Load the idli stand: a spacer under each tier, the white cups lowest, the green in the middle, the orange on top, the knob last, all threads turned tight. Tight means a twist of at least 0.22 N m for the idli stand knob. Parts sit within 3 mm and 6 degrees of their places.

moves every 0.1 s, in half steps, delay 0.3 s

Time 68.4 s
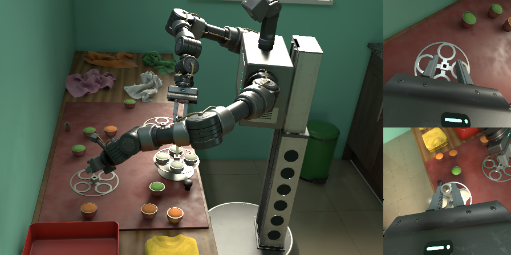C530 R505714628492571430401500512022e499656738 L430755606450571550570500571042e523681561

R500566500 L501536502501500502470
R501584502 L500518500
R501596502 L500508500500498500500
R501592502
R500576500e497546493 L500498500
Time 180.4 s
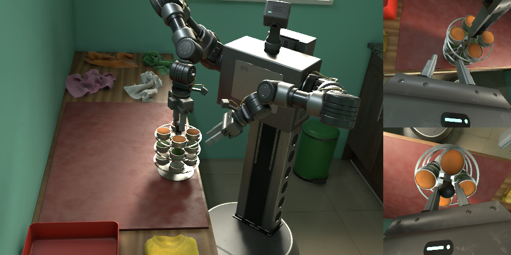C530 R505719630500600500550500413035e487618684 L531717609430571508511500599048e621655559

hold
hold
R500500500500506500500
R500500500500528500500
R500500500500556500500e497502499
R500500500500588500500
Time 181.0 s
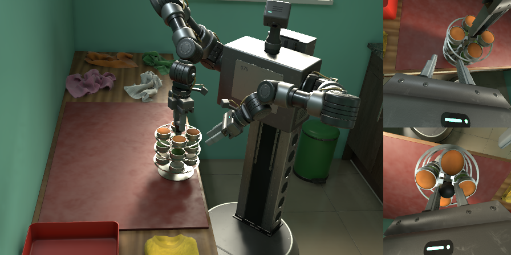C530 R505719630500600500549500413033e487618684 L531717609430571508511500599048e621655559

R500500500500610500500
R500502500500622500500
R500502500500624500500e489512498
R500502500500624500500
R500502500500624500500
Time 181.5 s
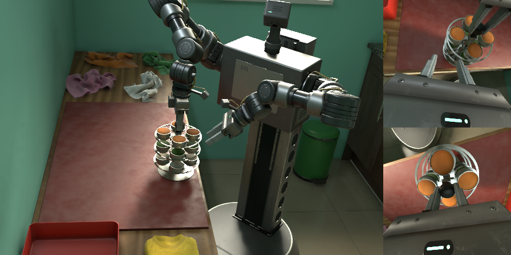C530 R505719630500600500490500401033e484620683 L531717608430571508511500599048e621654559

R500502500500624500500
R500502500500624500500e489512498
R500502500500622500500
R500502500500624500500
R500502500500624500500
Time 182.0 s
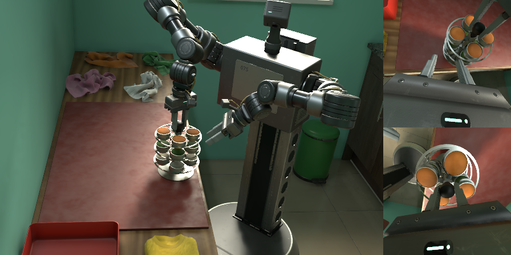C530 R505719630500600500409500458033e481623683 L531717609430571508511500599048e621655560

R500502500500626500500e489512498
R500502500500624500500
R500502500500624500500
R500502500500624500500
R500502500500624500500e490512497
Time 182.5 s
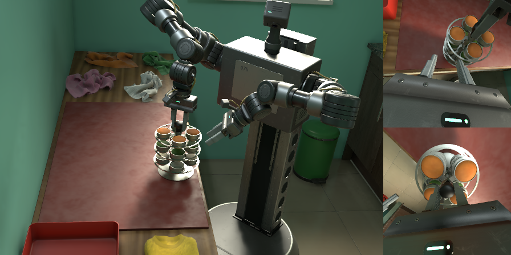C530 R505719630500600500417500556033e478626682 L531717609430571508511500599048e621654560

R500502500500624500500
R500502500500624500500
R500502500500624500500e490514497
R500502500500624500500
R500502500500624500500
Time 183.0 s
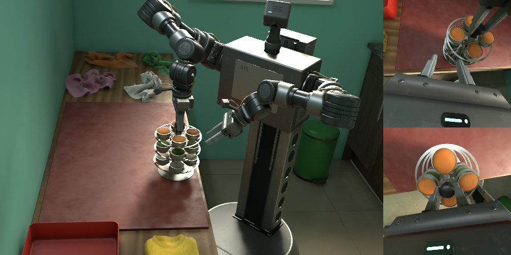C530 R505719630500600500505500600033e475630682 L531717609430571508511500599048e621655559

R500502500500624500500e490514497
R500502500500624500500
R500502500500622500500
R500502500500606500500e492512497
R500504500500584500500
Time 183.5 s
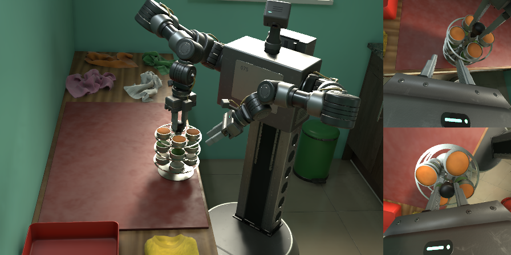C530 R505719630500600500588500547033e474633681 L531717609430571508511500599048e621655560

R500502500500550500500
R500502500500520500507
hold
hold
hold
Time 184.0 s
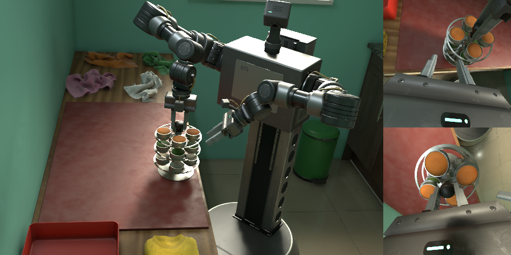C530 R505719630500600500598500480033e472635680 L531717609430571508511500599048e621655559

hold
hold
R502500499500454500500
R502500499500408500500e508488503
R500500500500380500500
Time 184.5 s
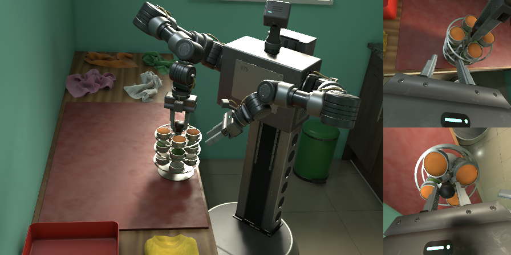C530 R505720630500600500598500480040e472635680 L531717609430571508511500599048e621655559

R501498502498376501500
R501498502500374500500e508484505
R500498500500374500500
R500498500500376500500
R500500500500376500500e508486503
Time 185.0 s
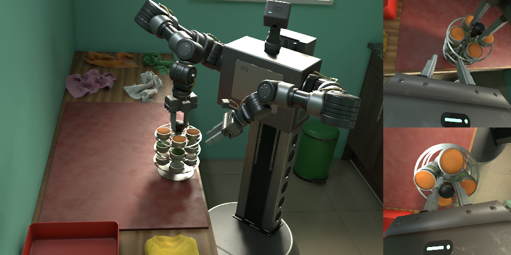C530 R505720630500600500577500564040e474632681 L531717609430571508511500599048e621655560

R500500500500374500500
R501500502500374500500
R501500502500376500500e512486504
R500500500500376500500
R500500500498374501500
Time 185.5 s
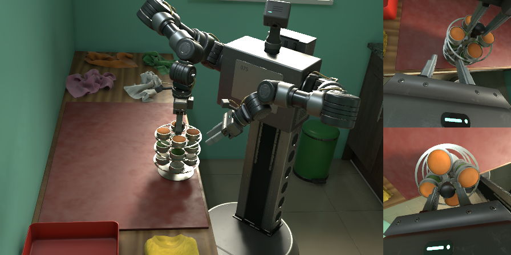C530 R505719630500600500484500599040e476629682 L531717609430571508511500599048e621654559

R500500500500376500500e511484502
R500500500500374500500
R500498500500374500500
R500500500500374500500
R500500500500374500500e515484505
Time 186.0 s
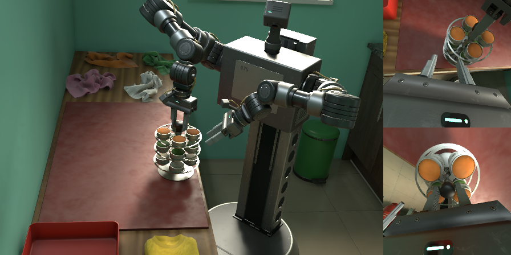C530 R505720630500600500407500537040e479625682 L531717609430571508511500599048e621654559

R500500500500376500500
R500498500500376500500
R500498500500374500500
R500500500500382500500e514484503
R500500500500420500500
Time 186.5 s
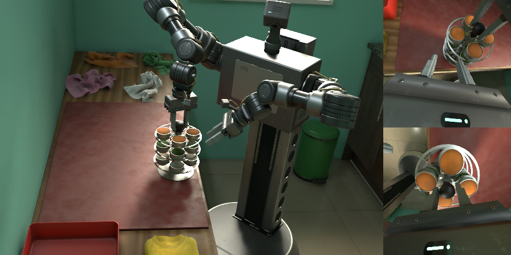C530 R505720630500600500421500439040e482622683 L531717609430571508511500599048e621655560

hold
hold
R500500500500500500497
R500500500500500500496
hold
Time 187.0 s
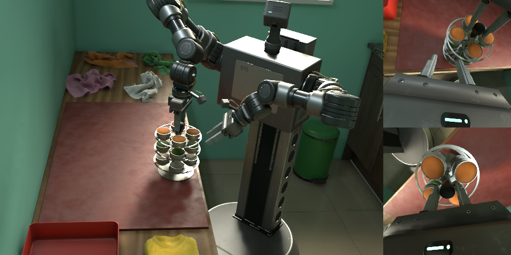C530 R505719630500600500466500406040e484620683 L531717609430571508511500599048e621655560

R500500500500500500497
hold
R500500500500500500497
hold
hold
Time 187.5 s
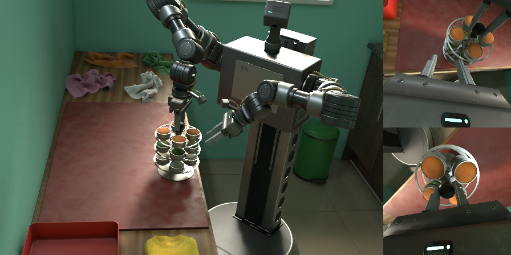C530 R505720630500600500466500406033e484620683 L531717609430571508511500599048e621655560

R500500500500504500500
R500500500500526500500
R500500500500554500500
R500500500500584500500
R501500502498602501500e487510501
R501500502498612501500
R501500502500616500500
R501500502499616498500e489512498
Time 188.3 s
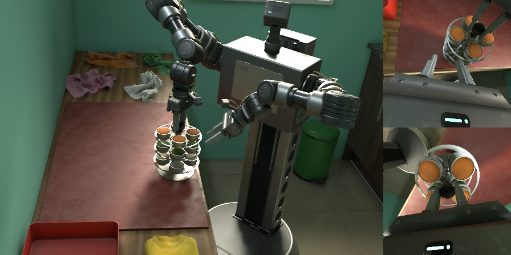C530 R505720630500600500432500426033e482622683 L531717609430571508511500599048e621655560

R501500502499616498500
R501500502500616500500
R501500502500618500500
R501500502500616500500e491512499
R503502501499614498500
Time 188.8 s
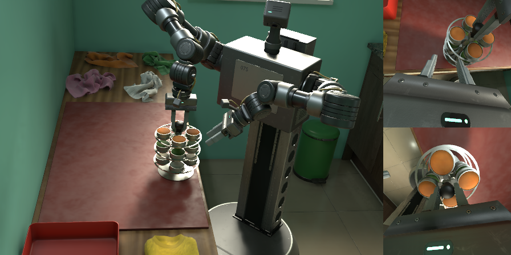C530 R505720630500600500400500503033e480624683 L531717608430571508511500599048e621654559

R503502501499596498500
R503502501499578498500
R503502501500566500500e497504497
R503502501500562500500
R503502501500562500500
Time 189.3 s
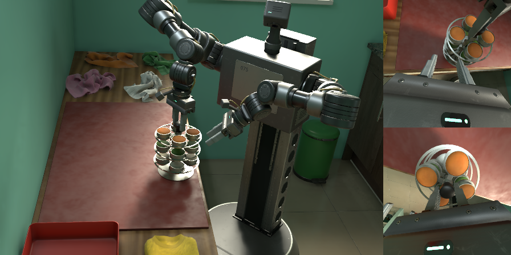C530 R505720630500600500448500585033e477628682 L531717609430571508511500599048e621655560

R503502501499562498500
R503502501499562498500
R503502501500562500500
R503502501500562500500e499504498
R503502501500562500500
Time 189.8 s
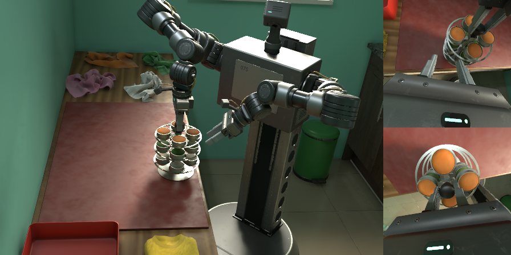C530 R505720630500600500498500600033e475629682 L531717609430571508511500599048e621655559

R503502501499562498500
R502502499499560498500
R502502499499556498500
R502502499500546500500
R502502499500530500500
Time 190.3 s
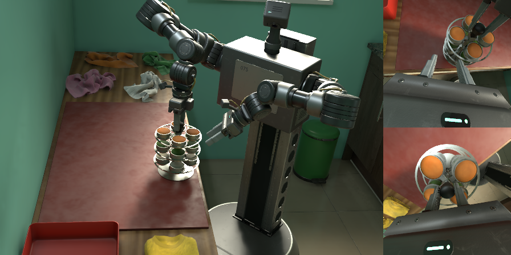C530 R505720630500600500548501588033e474631682 L531717609430571508511500599048e621655560

hold
hold
hold
R502504499500500500492
R502506499500502500500
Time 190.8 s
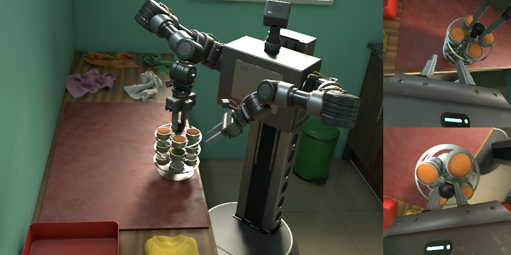C530 R505720630499600500570501572033e474632681 L531717609430571508511500599048e621655560

R502508499500510500500
R502508499499522498500
R502508499499528498500e499502498
R502508499499528498500
R502508499499520498500
hold
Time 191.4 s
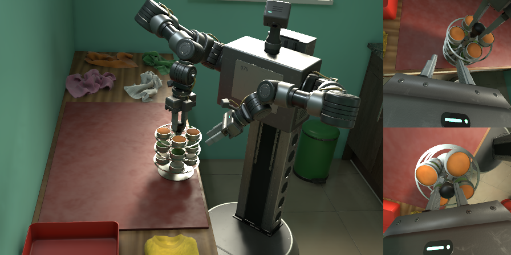C530 R505720630499600500577501563032e474632681 L531717609430571507511500599048e621655559

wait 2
R502504499
R502500499501502497528
hold
R502500499500500500500
hold
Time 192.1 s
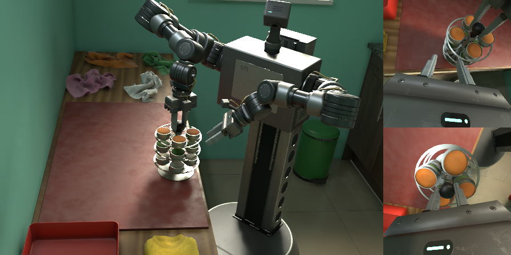C530 R505720630499600500582501557032e474632681 L531717609430571508511500599048e621655559

R501498502
R500488500500498500500
R500474500500494500500
R501454502500488500500
R504442509500482500500
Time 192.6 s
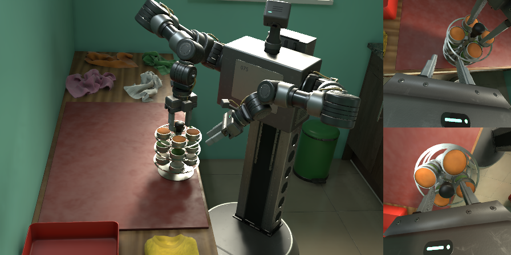C530 R505720630500600500582500557060e474631681 L531717609430571508511500599048e621654560

R508450527500474500500
R516468547500470500500
R521486567500466500500
R525490576500462500500e487482552
R526494584502460499500e486484554
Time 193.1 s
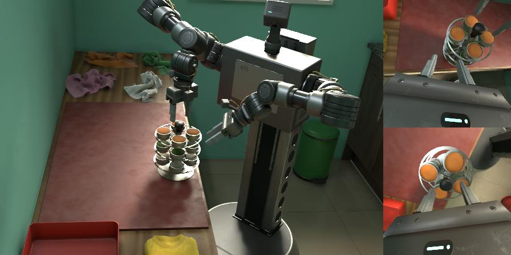C530 R506709633500600500574501568060e475625687 L531717608430571508511500599048e621655559

R527494582502460499500e487484552
R525496578502462499500
R524496568500466500500
R517498551502476499500
R510498533502486499500
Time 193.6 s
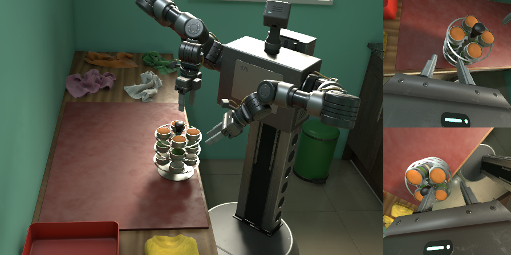C530 R512707652500600500549501587060e472621700 L531717609430571508511500599048e621654559

R506500515502492499500
hold
hold
R500500500
hold
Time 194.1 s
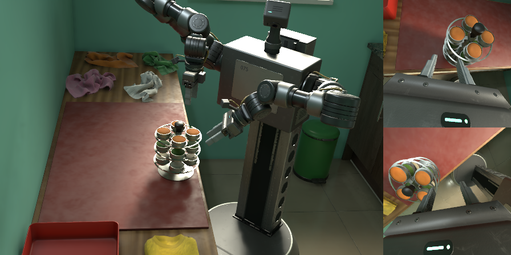C530 R515707661500600500534500594060e471621704 L531717609430571508511500599048e621655559

hold
hold
hold
hold
hold
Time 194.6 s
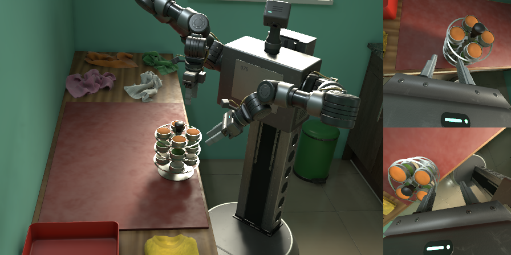C530 R515707661500600500534500594060e471621704 L531717609430571508511500599048e621655559

hold
hold
hold
hold
hold
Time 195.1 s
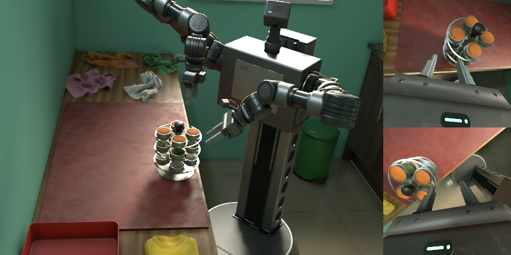C530 R515707661500600500534500594060e471621704 L531717609430571508511500599048e621654559

done
